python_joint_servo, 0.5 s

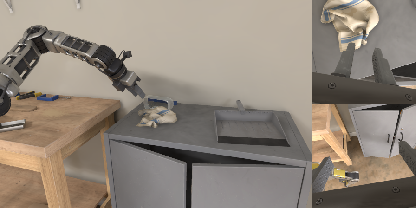R joints 86 36 -31 108 -61 89 -9, 340 -60 1235, 0 83 -56, 100 4 5, 110. L joints 13 124 -18 112 -102 69 86, 372 572 1062, 28 60 -75, 90 -43 -1, 30. Torso joints 359. Camera 728 -205 1306, -33 89 -32, 94 33 -3
right.servo_j([1.506, 0.630, -0.537, 1.886, -1.073, 1.550, -0.151])
right.gripper.move(0.110)
left.servo_j([0.225, 2.168, -0.313, 1.946, -1.780, 1.205, 1.504])
left.gripper.move(0.030)
torso.move(0.359)

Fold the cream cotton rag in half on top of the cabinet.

right.servo_j([1.504, 0.629, -0.538, 1.886, -1.073, 1.549, -0.152])
left.servo_j([-0.154, 2.030, -0.055, 1.743, -1.960, 1.324, 1.716])
